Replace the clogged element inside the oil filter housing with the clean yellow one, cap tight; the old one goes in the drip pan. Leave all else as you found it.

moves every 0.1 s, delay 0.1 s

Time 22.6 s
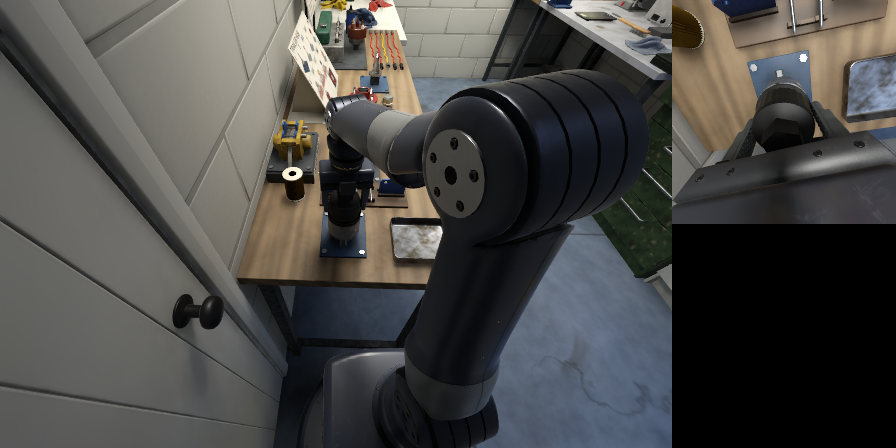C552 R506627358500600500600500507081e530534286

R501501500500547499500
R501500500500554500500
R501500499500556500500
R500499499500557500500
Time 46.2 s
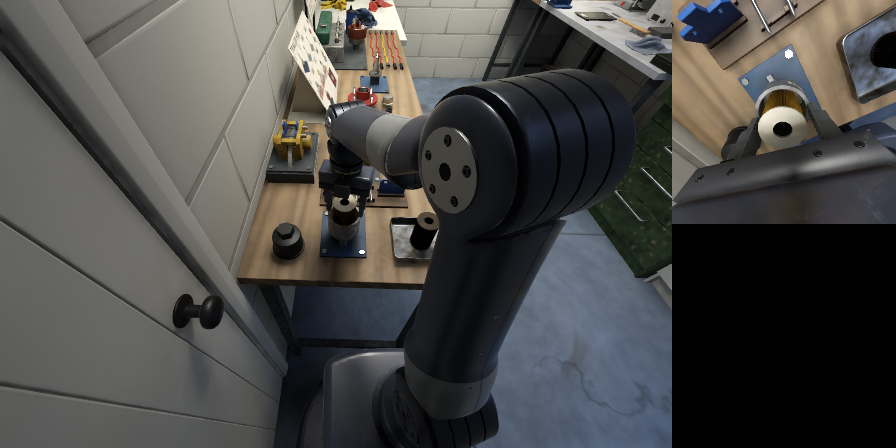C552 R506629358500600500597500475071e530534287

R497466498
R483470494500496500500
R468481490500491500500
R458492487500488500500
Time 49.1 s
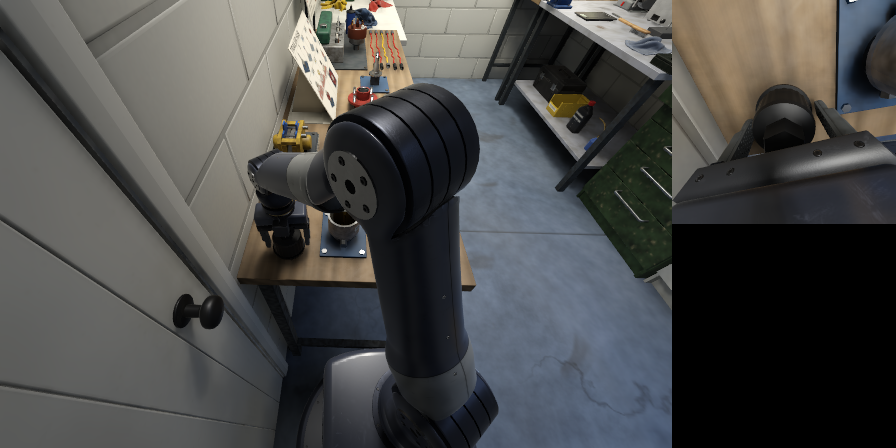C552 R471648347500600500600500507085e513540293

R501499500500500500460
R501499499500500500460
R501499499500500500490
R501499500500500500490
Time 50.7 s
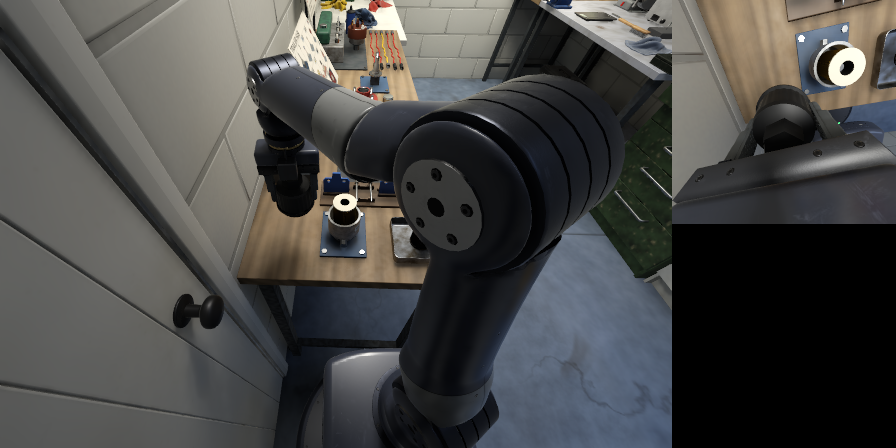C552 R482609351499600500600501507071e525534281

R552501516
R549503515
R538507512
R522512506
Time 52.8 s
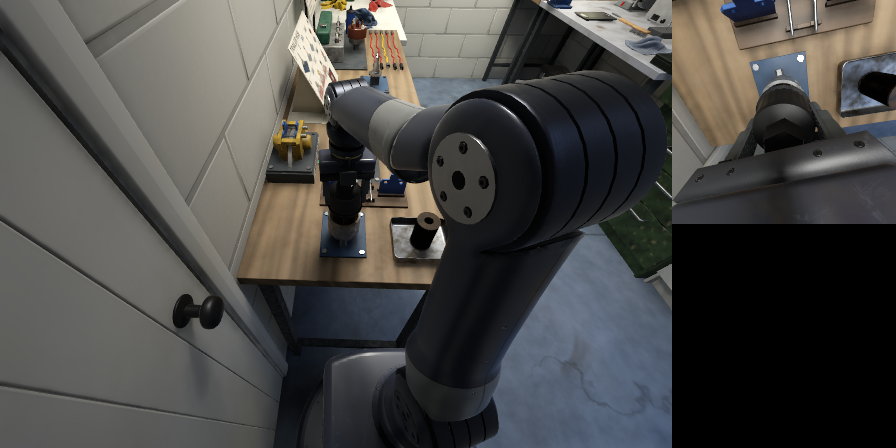C552 R506622358500600500600500508071e531534284

R501514499
R500508499
R502504499
hold
hold
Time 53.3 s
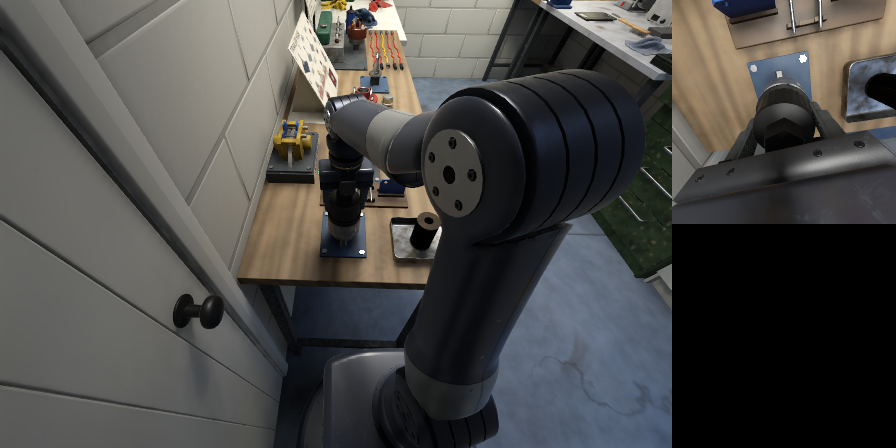C552 R506627358500600500600500508071e530534286

R502504499500507500500
R502504499500517500500
R502504499500534500500
R502504499500550500500
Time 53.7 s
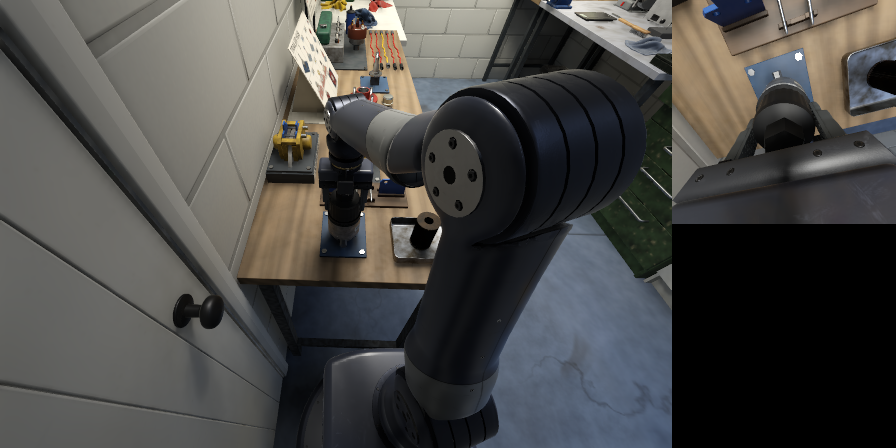C552 R506627358500600500600500490071e530534286

R502504499500557500500
R502504499500559500500
R502504499500559500500
R502503499500560500500
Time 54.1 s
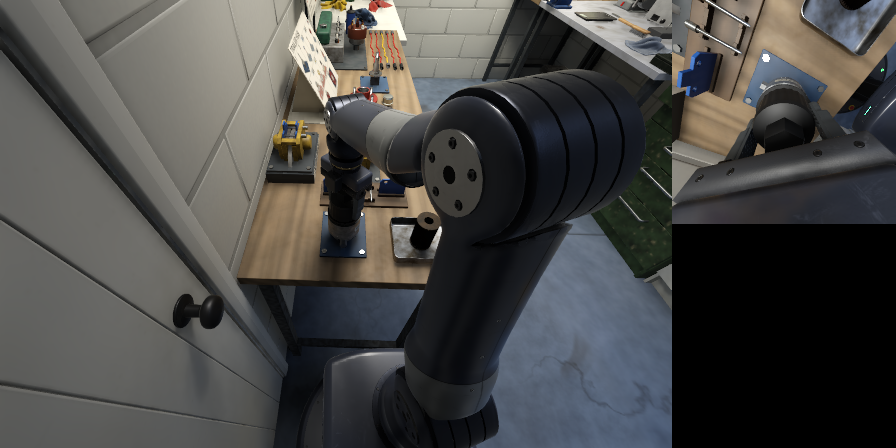C552 R506627358500600500559500419071e530534286

R502503499500559500500
R502503499500558500500
R502503499500559500500
R502503499500560500500
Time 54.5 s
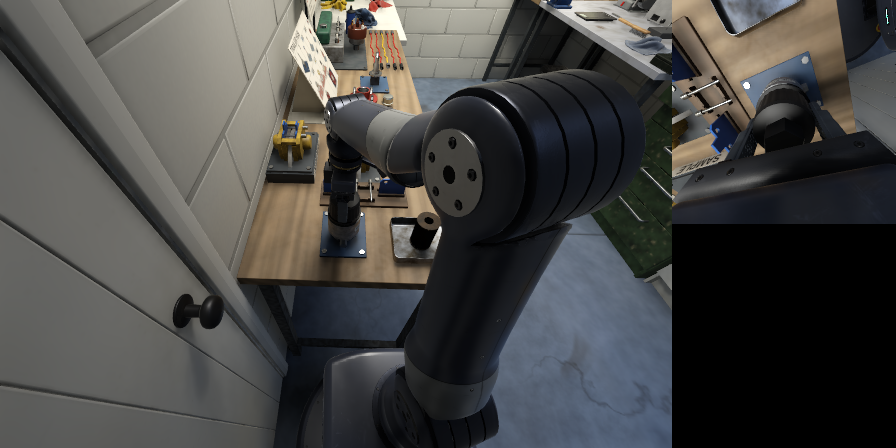C552 R506627358500600500476500403071e530534286

R502503499500559500500
R502503499500558500500
R502503499500559500500
R502503499500559500500
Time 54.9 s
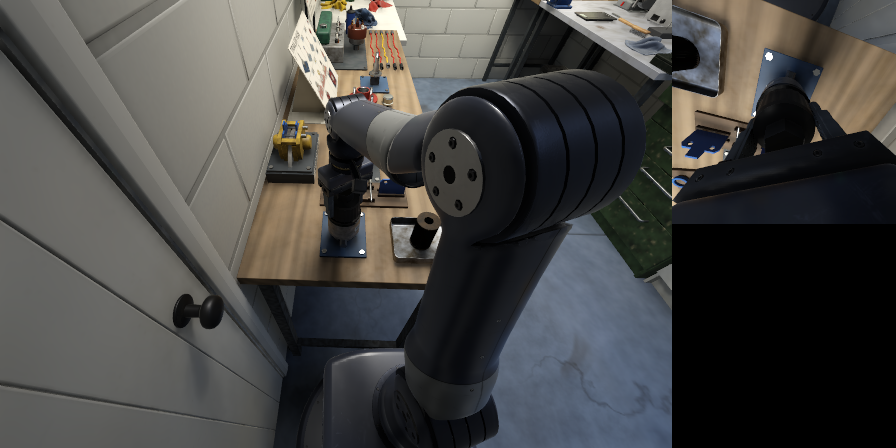C552 R506627358500600500410500456071e530534286

R502503499500559500500
R502503499500559500500
R502503499499558500500
R502503499499559500500
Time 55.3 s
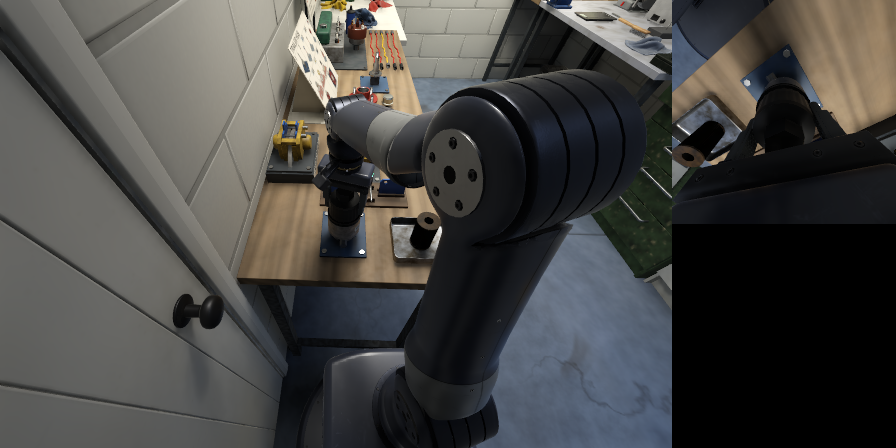C552 R506627358500600500409500542071e530534286

R502503499500559500500
R502503499500558500500
R502503499500559500500
R502503499499558500500
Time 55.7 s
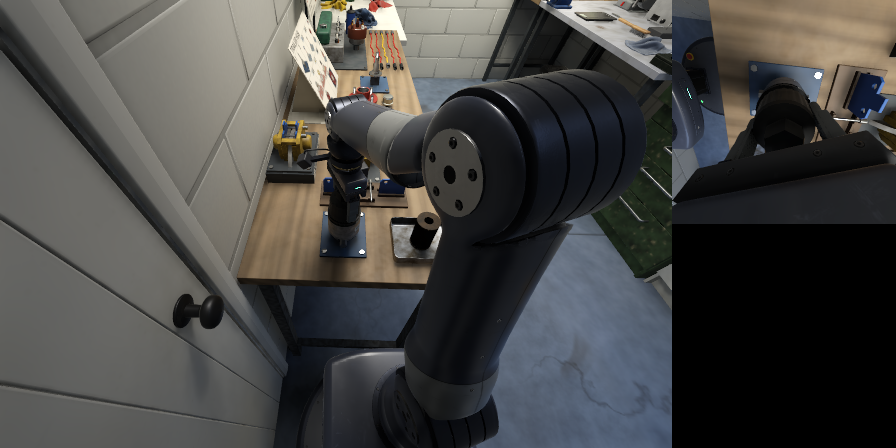C552 R506627358500600500473500596071e530534286

R502503499499560500500
R502502499499559500500
R502502499499558500500
R502502499499556500500
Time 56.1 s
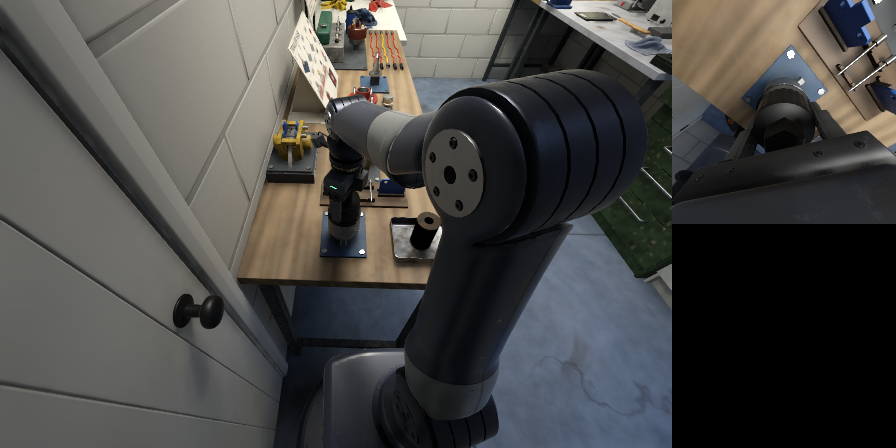C552 R506627358500600501557500582071e530534286

R502502499499535500500
R502502499499513500500
hold
R502502499499501500500
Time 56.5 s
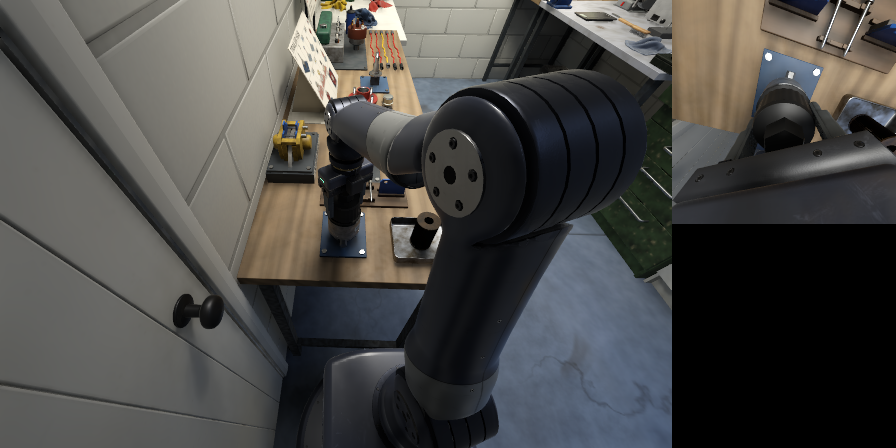C552 R506628358500600501585500552071e530534286

hold
R502502499499500500510
R502501499499497500509
R501499500500491500500
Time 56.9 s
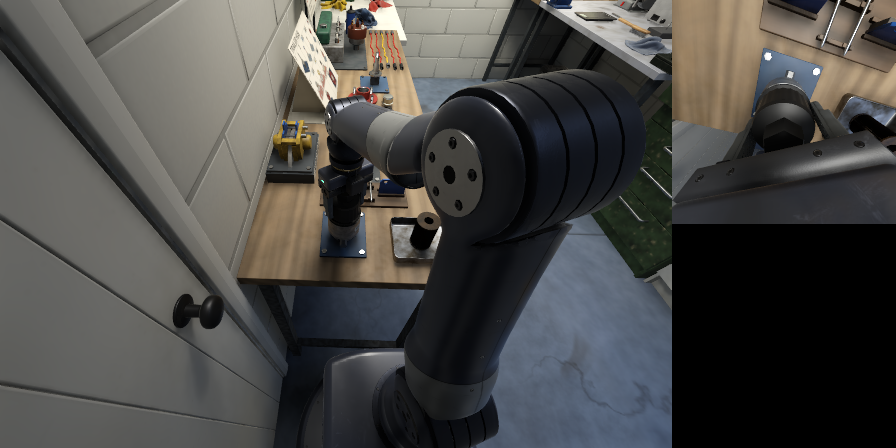C552 R506628358500600500585500553081e530534286

R500498500500472500500
R500499500500452500500
R501500500500443500500
R501500499500440501500
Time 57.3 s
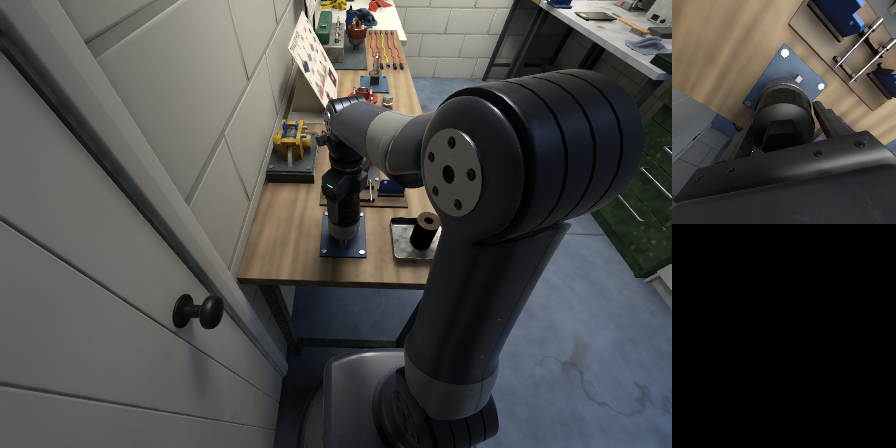C552 R506628358500600500549500587080e530534286

R501499499500440501500
R501499499500441500500
R501499500500441500500
R500500500500441500500
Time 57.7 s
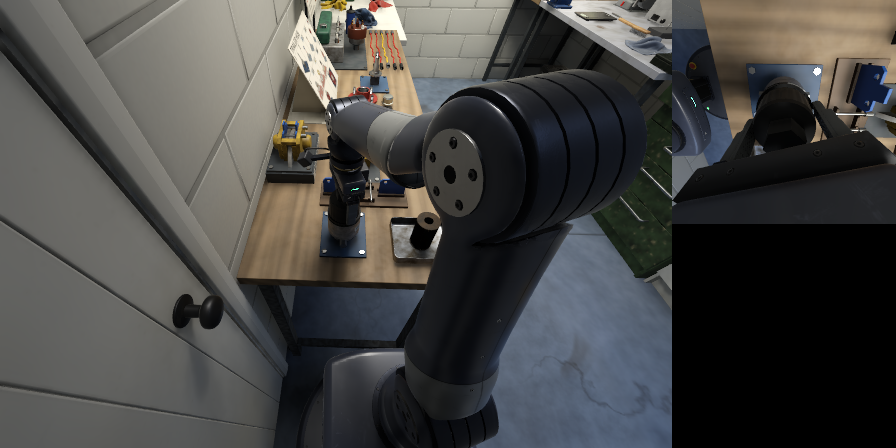C552 R506628358500600500463500593080e530534286

R500500500500440500500
R500500499500441500500
R501499499500442500500
R501499499500440500500
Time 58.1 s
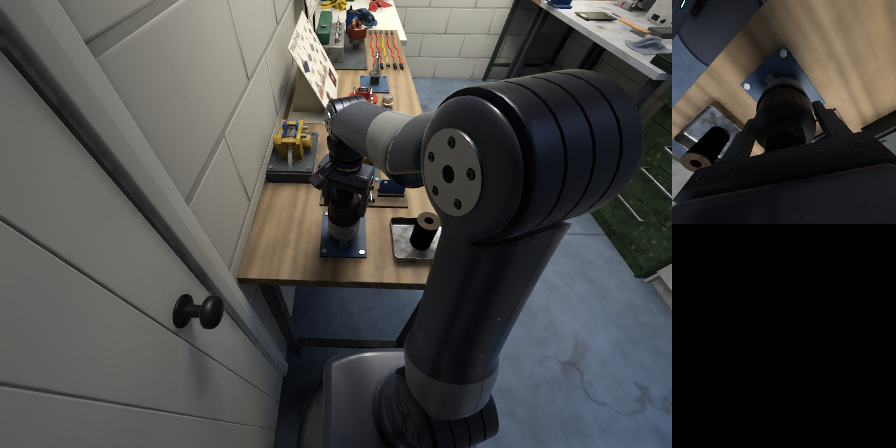C552 R506628358500600500404500529080e530534286

R501500500500441500500
R501500500500441500500
R501500500500440500500
R501499499500441500500
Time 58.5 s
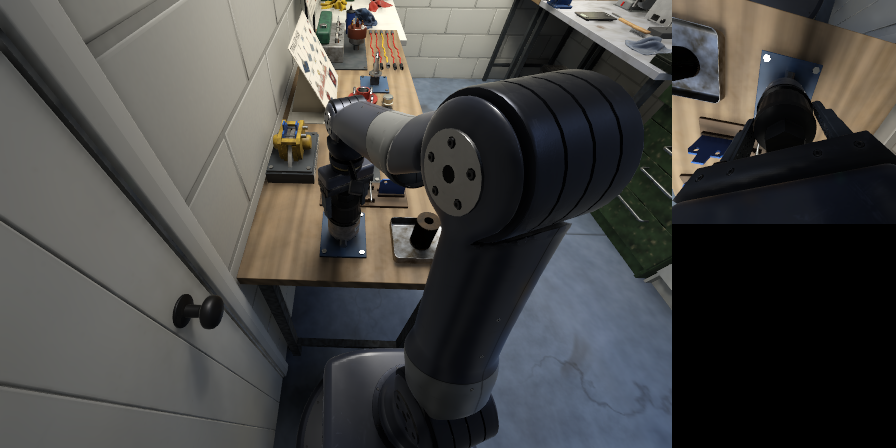C552 R506628358500600500417500444080e530534286

R501499499500441500500
R500500499500441501500
R500500500500440501500
R501500500500440500500
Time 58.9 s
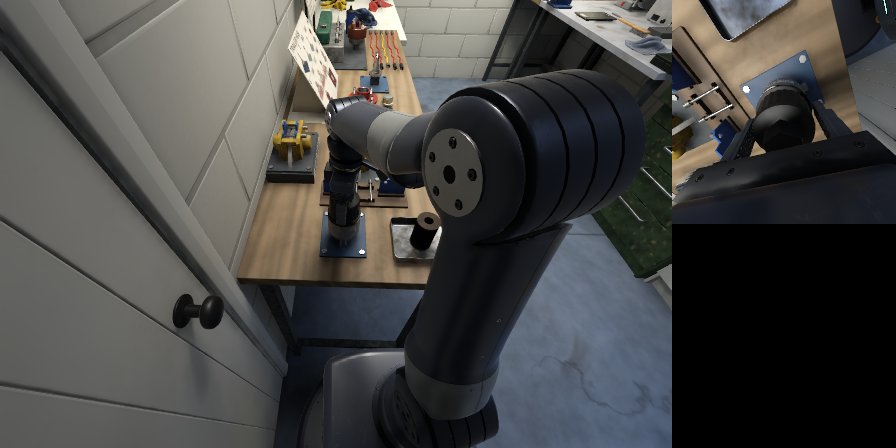C552 R506628358499600500491500400080e530534286

R501499499500441500500
R501499499500440500500
R501499500501440500500
R500500500501440500500
